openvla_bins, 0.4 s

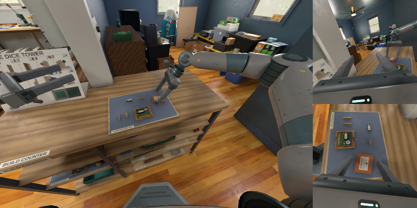R 11 -55 649, -53 63 56, -11 -71 69, 96. L -362 -121 405, 56 -54 62, 81 49 -31, 88. Camera 472, 0 -70 -72

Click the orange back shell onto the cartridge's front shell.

128 135 135 128 129 127 161 128 128 128 128 128 128 176
